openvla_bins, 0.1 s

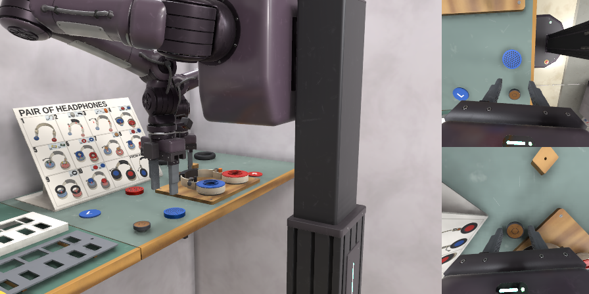R -137 80 1402, 2 98 19, 98 -5 18, 54. L -136 96 1002, 1 98 19, 74 12 -66, 57. Base. Camera 375, -1 -98 -20

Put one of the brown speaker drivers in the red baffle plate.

129 128 128 128 128 128 34 128 128 128 128 128 128 131 128 128 128
